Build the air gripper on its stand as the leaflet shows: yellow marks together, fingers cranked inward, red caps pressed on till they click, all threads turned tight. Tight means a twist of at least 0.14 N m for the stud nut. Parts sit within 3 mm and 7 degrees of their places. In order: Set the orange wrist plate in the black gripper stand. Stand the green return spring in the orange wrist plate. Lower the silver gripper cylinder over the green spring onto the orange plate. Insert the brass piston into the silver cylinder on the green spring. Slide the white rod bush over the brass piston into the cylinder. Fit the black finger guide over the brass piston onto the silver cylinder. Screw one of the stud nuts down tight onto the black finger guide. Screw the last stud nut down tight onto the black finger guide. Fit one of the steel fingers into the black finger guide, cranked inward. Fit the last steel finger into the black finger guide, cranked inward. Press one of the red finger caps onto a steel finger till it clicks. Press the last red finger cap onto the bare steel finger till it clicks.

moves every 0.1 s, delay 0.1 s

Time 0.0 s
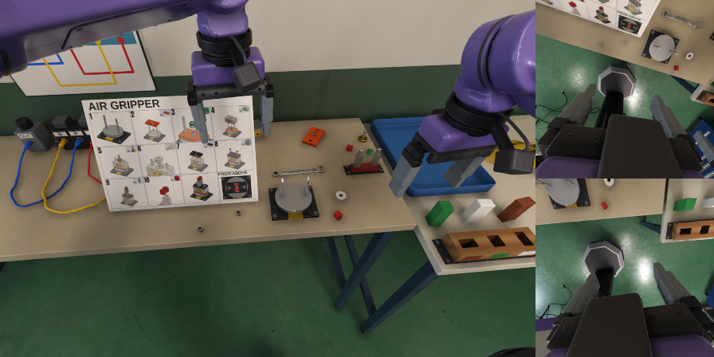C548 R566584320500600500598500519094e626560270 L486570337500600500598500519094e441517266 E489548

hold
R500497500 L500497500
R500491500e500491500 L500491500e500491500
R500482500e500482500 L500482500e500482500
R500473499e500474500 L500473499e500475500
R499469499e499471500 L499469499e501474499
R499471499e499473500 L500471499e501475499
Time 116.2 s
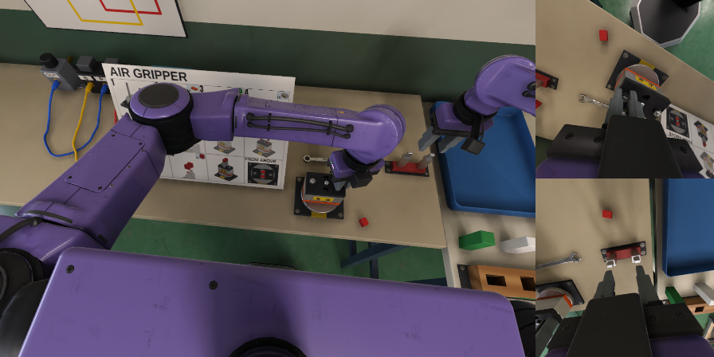C566 R601639332500600500599500490038e629558257 L543642309500600500401500490012e459585313 E506566

L500500501500570500500
L500500501500570500500e500518494
L500500501500570500500
L500500501500570500500e500516494
L500500501500570500500
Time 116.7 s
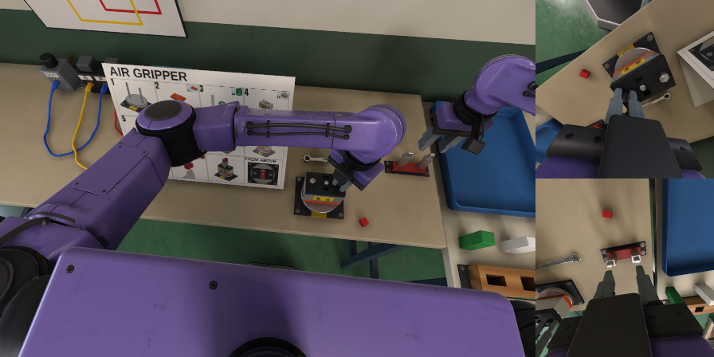C566 R601639332500600500599500490038e629558257 L543642309500600500442500581012e459592311 E506566

L500500500500570500500e501515493
L500500500500570500500
L500500500500566499500e501515493
L500500500500547499500
L500500500500524500510
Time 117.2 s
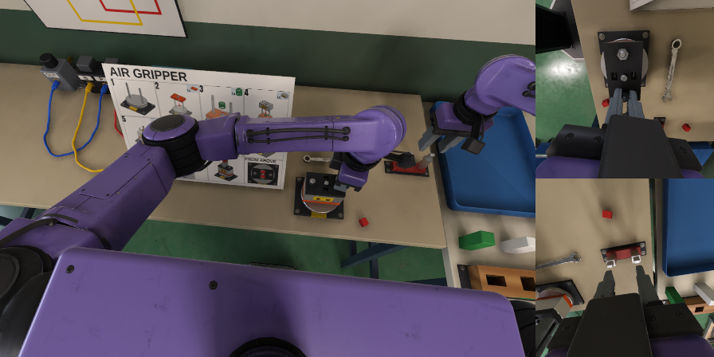C566 R601639332500600500599500490038e629558257 L543643309500600500540500591012e460598308 E506566

L500500500500508500500
hold
hold
L500500500500496500500
L500500500500476500500e499496502
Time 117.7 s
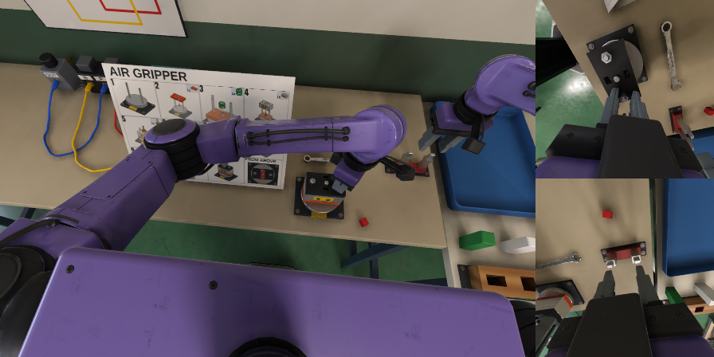C566 R601639332500600500599500490038e629558257 L543642309500600500559500581022e460599307 E506566

L499500500500454499500e498493504
L499500500500438499500e498491505
L499500500500432500500
L500500499500431500500e499486506
L500499500500430500500
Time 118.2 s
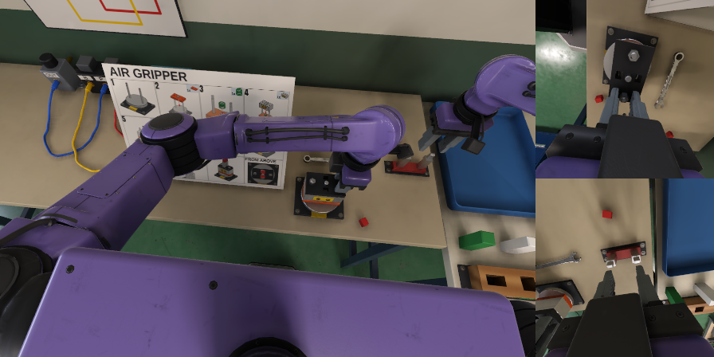C566 R601639332500600500599500490038e629558257 L543643309500600500500500600022e459596309 E506566

L500499500500430500500e499487505
L500500500500430500500
L500500500500430499500e499486505
L500500500500430499500e500485505
L500499500500430500500e500486504
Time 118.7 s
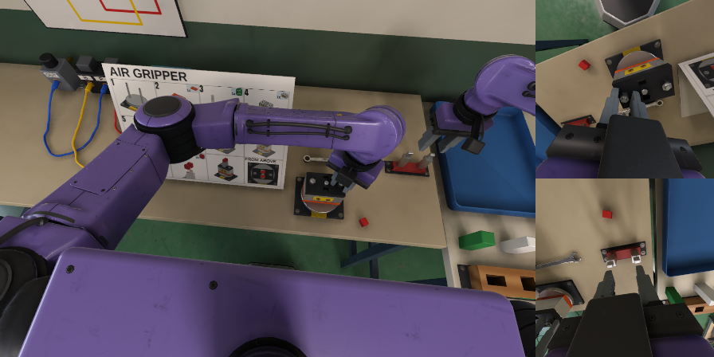C566 R601639332500600500599500490038e629558257 L543643309500600501413500550022e459589312 E506566

L500499500499430500500
L500500500499430500500e500482504
L500500500500430500500e501483503
L499500500500430500500
L499499500500430500500e503484502
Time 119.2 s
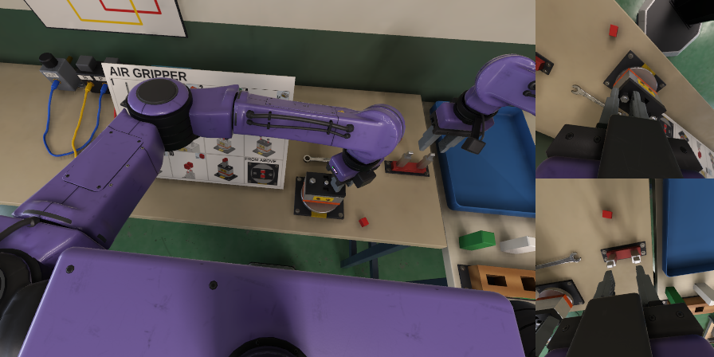C566 R601639332500600500599500490038e629558257 L543643309500600500414500449022e459582313 E506566

L500500500500430500500
L500500499500431500500e503484501
L500500500500431500500
L500499500500430499500e501482501
L500499500500430499500
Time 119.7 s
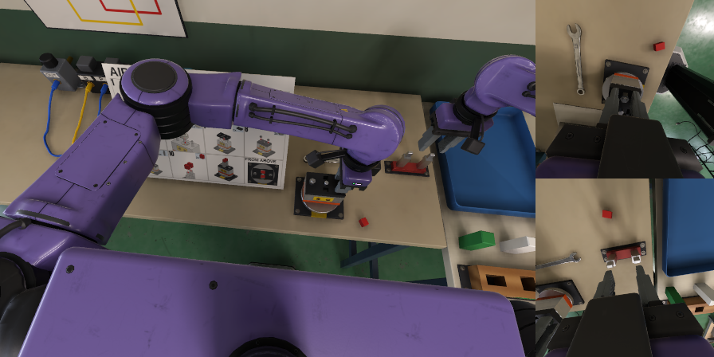C566 R601639332500600500599500490038e629558257 L543643309500600501500501400022e461574314 E506566

L500499500499430499500e503482500
L500499500499430500500
L499500500499430500500e504481498
L499500500500430500500
L500500500500430500500e506480496
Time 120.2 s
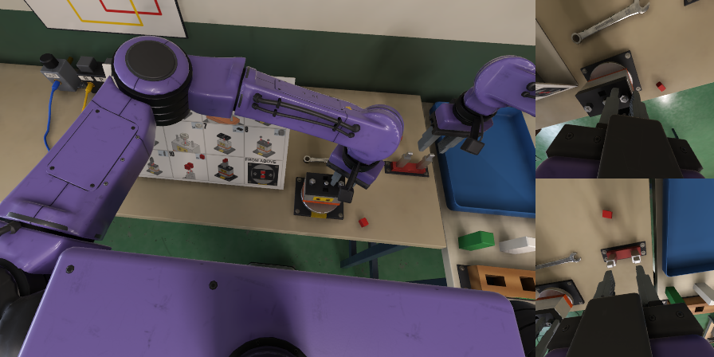C566 R601639332500600500599500490038e629559257 L543643309500600500587500450022e463565314 E506566

L500499500500430500500
L500500500500430499500e507478494
L500500500500430499500e507477493
L499500500500434500500e507481493
L500499500500454500500
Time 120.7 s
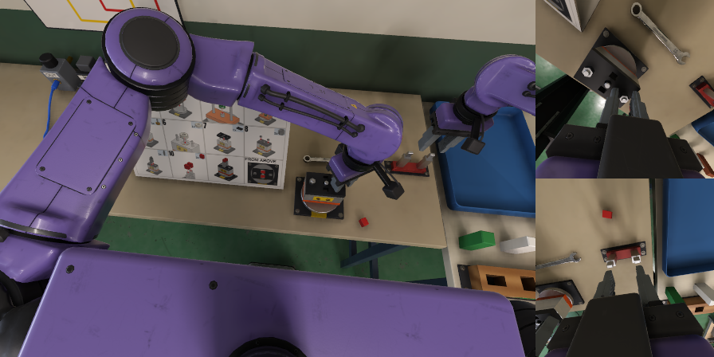C566 R601639332500600500599500490038e629558257 L543643309500600500586500551022e466555311 E506566

L500499500500476500478
hold
hold
hold
hold
